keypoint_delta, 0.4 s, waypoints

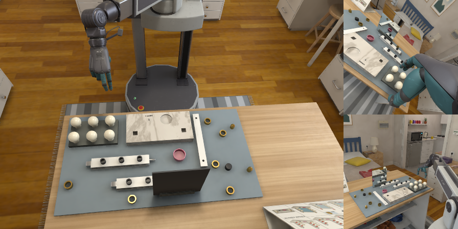R -223 728 658, 0 100 2, 15 2 -99, 80, tips 15 0 122, 23 94 122, 6 96 123, -9 32 78, -18 32 71. Base. Camera 973, 4 83 56, 100 -5 0

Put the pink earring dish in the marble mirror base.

R625558407496500495507500506t500500500i500501500m500501500r500500500l501500500
